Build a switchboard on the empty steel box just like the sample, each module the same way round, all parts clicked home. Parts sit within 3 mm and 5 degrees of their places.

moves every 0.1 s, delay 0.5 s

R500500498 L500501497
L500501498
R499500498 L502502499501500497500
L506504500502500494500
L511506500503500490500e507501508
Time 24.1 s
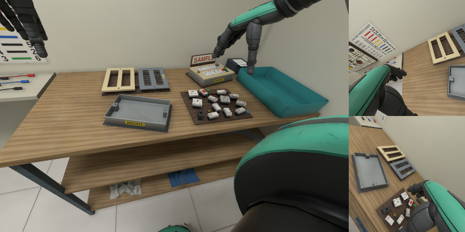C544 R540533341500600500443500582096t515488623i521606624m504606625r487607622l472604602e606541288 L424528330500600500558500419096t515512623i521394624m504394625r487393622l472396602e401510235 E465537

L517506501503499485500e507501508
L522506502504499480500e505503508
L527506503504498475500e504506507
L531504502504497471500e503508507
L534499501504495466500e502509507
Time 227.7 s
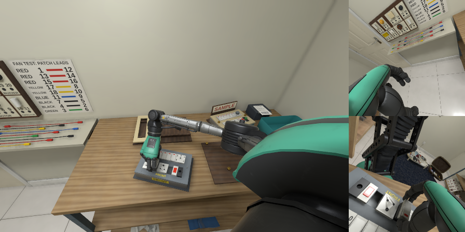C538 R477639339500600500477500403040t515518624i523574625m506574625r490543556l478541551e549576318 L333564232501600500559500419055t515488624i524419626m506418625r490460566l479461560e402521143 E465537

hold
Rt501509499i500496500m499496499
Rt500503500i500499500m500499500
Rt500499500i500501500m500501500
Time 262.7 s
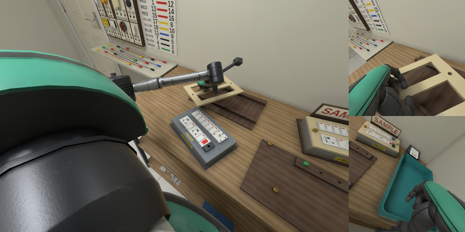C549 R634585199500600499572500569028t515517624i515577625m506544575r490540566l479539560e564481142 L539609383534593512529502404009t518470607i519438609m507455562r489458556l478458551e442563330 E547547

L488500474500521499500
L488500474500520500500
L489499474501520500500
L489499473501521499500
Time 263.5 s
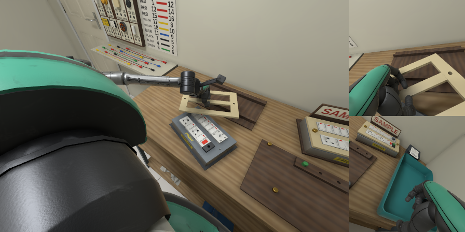C549 R634585199500600499572500569028t515517624i515577625m506544575r490540566l479539560e564481142 L531609361536593492472503404009t518470607i519438609m507455562r489458556l478458551e420547327 E547547

L489501474500520500500
L490501474500520499500
L491504477500518499500
L492509480501515500500
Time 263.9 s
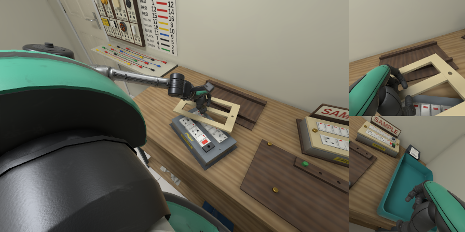C549 R634585199500600499572500569028t515517624i515577625m506544575r490540566l479539560e564481142 L527609350532593483445504416009t518470607i519438609m507455562r489458556l478458551e414538325 E547547

L494513485500511500500
L496515490500506500500
L497513495
hold
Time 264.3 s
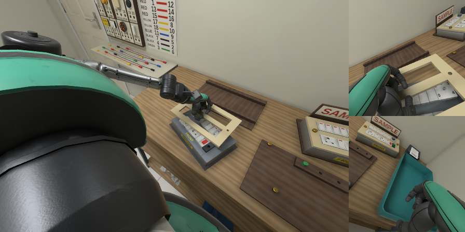C549 R634585199500600499572500569028t515517624i515577625m506544575r490540566l479539560e564481142 L524609341527593476426504433009t518470607i519438609m507455562r489458556l478458551e412533323 E547547

L499502498500500500500
hold
hold
hold
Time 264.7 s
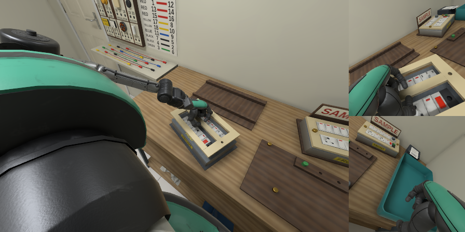C549 R634585199500600499572500569028t515517624i515577625m506544575r490540566l479539560e564481142 L521613335523593472416505446009t518470607i519438609m507455562r489458556l478458551e411533323 E547547

L500499498
L501498498501501500500
hold
hold
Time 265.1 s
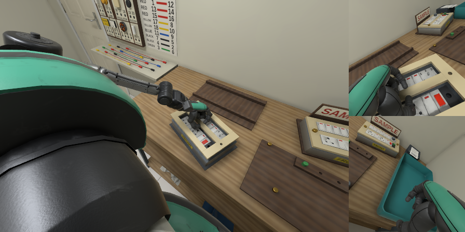C549 R634585199500600499572500569028t515517624i515577625m506544575r490540566l479539560e564481142 L521615334523593472415504447009t518470607i519438609m507455562r489458556l478458551e412534323 E547547

L499506499
L499511499
L499513498
L498511498
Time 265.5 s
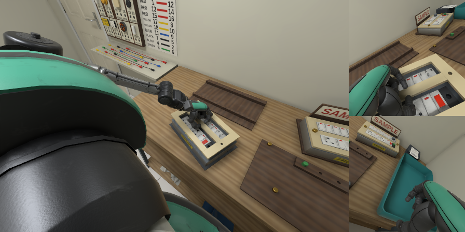C549 R634585199500600499572500569028t515517624i515577625m506544575r490540566l479539560e564481142 L522614334523593472415504447009t518470607i519438609m507455562r489458556l478458551e412534323 E547547

L498509498
L499506498
L499504498i501509495r500499500
hold
